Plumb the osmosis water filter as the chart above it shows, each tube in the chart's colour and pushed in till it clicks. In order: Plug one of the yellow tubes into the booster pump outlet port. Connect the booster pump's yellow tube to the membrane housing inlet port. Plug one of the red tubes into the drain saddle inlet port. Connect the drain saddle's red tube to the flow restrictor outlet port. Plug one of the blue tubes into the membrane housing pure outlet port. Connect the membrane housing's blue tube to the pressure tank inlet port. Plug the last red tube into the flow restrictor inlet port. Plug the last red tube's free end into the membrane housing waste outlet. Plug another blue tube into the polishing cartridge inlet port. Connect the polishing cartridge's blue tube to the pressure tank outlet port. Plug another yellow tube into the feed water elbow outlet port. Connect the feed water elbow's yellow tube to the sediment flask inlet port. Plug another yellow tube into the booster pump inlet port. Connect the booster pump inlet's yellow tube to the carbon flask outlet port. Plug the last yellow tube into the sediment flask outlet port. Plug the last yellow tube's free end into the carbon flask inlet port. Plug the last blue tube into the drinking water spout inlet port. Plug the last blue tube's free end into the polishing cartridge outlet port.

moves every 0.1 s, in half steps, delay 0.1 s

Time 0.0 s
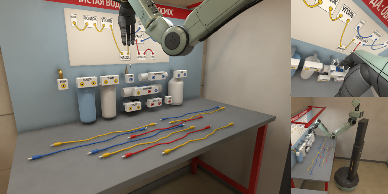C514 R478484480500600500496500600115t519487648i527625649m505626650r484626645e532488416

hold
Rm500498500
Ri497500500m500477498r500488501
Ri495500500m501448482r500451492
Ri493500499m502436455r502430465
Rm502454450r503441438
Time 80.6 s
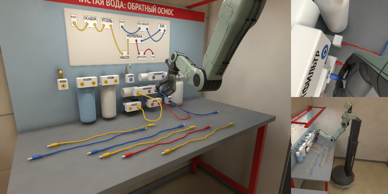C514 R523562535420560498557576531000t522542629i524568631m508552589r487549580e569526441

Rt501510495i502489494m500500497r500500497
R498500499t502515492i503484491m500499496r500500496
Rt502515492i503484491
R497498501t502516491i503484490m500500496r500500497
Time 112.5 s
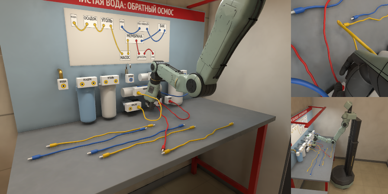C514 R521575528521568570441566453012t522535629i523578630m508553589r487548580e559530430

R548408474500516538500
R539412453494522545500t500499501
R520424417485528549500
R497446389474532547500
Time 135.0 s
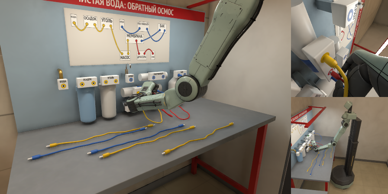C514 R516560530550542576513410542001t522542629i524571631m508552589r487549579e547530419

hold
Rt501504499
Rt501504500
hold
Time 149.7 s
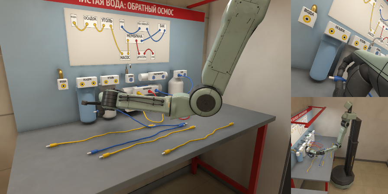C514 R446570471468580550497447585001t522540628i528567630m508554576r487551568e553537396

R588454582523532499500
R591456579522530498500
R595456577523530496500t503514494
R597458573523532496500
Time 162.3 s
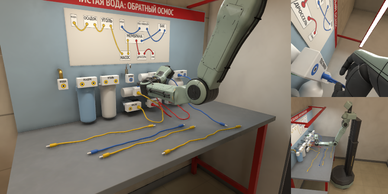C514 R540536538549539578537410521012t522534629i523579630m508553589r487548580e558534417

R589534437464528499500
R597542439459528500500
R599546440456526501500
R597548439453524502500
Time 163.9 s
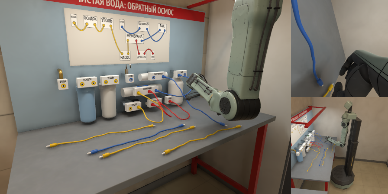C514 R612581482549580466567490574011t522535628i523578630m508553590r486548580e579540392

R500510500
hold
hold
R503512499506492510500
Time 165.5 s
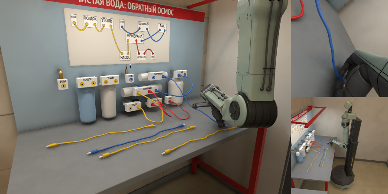C514 R611598482532594490553491584003t522539628i524570631m508553590r486548580e579539374

Rt501507496i501492495m500499496r500500496
R500498500498500499500t501511495i502489494
R499482502494500490500m500500496r500500496
R499462506487498482500t501508498i501493498m500500496r500500497
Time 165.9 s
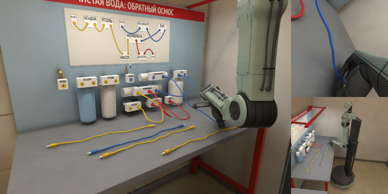C514 R612598482533594490553491584001t522540627i525569629m508552586r487548577e579539374

R494444519482498479500t501506498i501494498m500500496r500500497
R486432538483496481500t501507498i501493497m500500496r500501497
R479436568486490497500t502509497i502491496m500500496r500501497
R473444595489486512500t501508497i501492496m500500496r500501497
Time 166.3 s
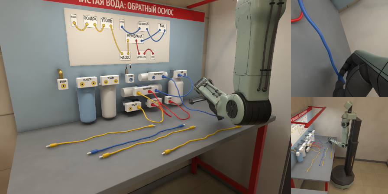C514 R611586486546587481550493586001t522540628i524569630m508552581r487549573e580540383

R471444612491478520500t502509496i502491495m500500497r500501497
R472442619489470524500t501508497i501493496m500501497r500501497
R473434617489460521500t502509496i502491495r500501498
R475428612488452518500t502510496i502490495m500502499r500502498
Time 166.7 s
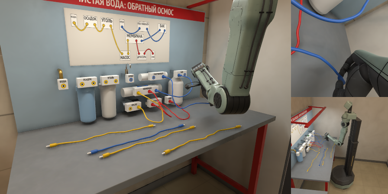C514 R604574509538590480535506594001t522540628i525568630m508553577r486550569e579539407

R481428601487444516500t502512495i502489494
R485432590487438511500
R488440576489436508500t502513495i502488494
R491446563491436504500
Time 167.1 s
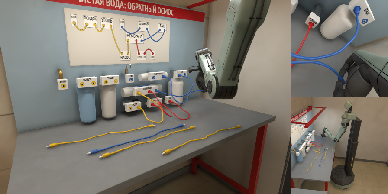C514 R599559532536592485492519598002t522541628i525568630m508554576r486552567e582531432

R494454553492436502500
R496460545493436501500
R497466539496434500500
R498472533497434501500
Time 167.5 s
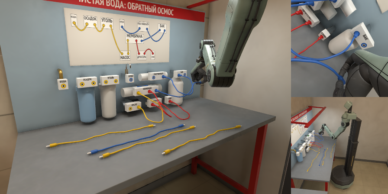C514 R598548545539592497446525581001t521541628i524568630m508554576r486552567e587522448

R496476528500436500500
R496480525502436501500
R495486522504434502500
R494488519506434501500
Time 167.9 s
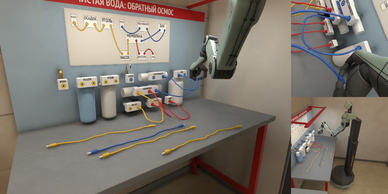C514 R597542553536592516414526544001t521541628i524568630m508554576r486552567e591514457

R491490516508436502500
R491492513511436506500
R488496509511436508500
R487500507513438509500
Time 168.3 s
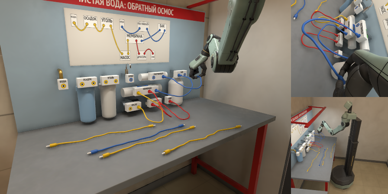C514 R594540558521591537403523498001t521541628i524568630m508554576r486552567e595508463

R484500509516444509500
R481500515515450510500
R471498532513460509500
R463498548511470508500
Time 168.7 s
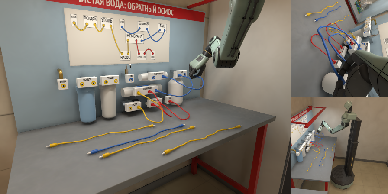C514 R589540562492586551412518456001t521541628i524568630m508554576r486552567e598499470

R459498550507484504500t502511495i502489494
R464498544504494502500t503512495i503488494
R478498527
Rt502513494i502487493
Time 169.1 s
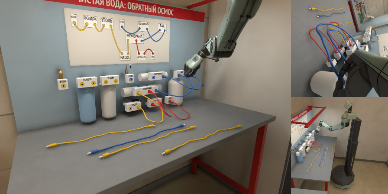C514 R581540571483583553417517447001t522541628i525568630m508554576r486552567e597490476

Rt502511495i500488494
Rt502510496i500489495m500500499
Rt501506498i501493497
hold
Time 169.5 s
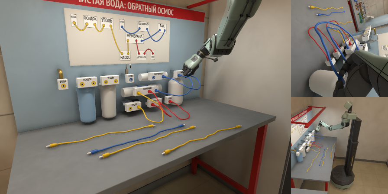C514 R580540572483583554417518447002t522541628i524569631m508555576r486552567e597488477

hold
hold
R500500500
hold
R500500504
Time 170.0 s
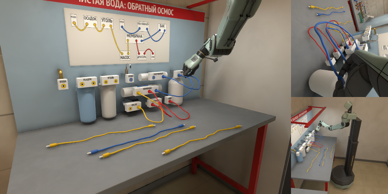C514 R580540572483583554417518447002t522540628i524569631m508554575r486552567e597488477

R501500507
R499498506
R497500505
R493498508
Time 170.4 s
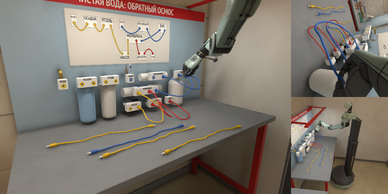C514 R580540574483583553417517447002t522540628i524569631m508554575r486552567e597486478

R494498506
R496500503
hold
R500500500
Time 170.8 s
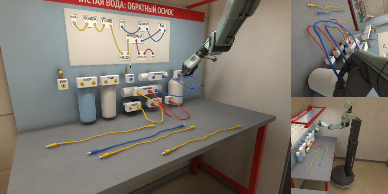C514 R579540575483583554417518447002t522540628i524569631m508554575r486552567e596484479

hold
hold
R498498499t502508497i502492496m500500501r500499501
Rt502512495i502488494
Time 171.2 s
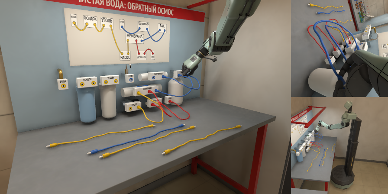C514 R579540575483583554417518447002t522540628i524569631m508554575r486552567e596484480

R497498501t502513494i502487493
R497498501
R496496503
R495498504t502516493i503485492
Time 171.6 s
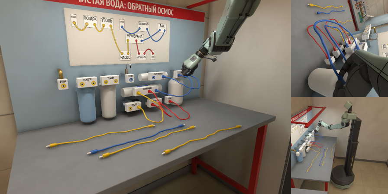C514 R579539575483583554417518447002t522541628i524568631m508554576r486551568e596484480

R496498507t503518491i504483489
R495498509t503521490i504480488
R493498510t503523488i504478486
R492498511t504525486i505477484
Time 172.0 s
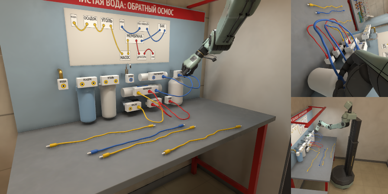C514 R579539575483583553417517447001t522541628i525568630m508554576r486551568e596483480

R491498513t504526485i505476483
R487498516
Rt504525486i505476484
hold
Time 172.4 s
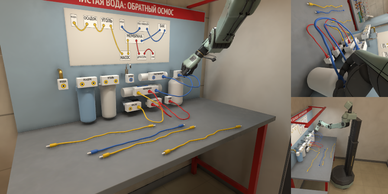C514 R578539577483583553417517447000t522542627i525568630m508554576r486551567e596480482

hold
R497500505t502513494i503486493
R500500500t499500500i500499500
R500502496t500499500i498500500
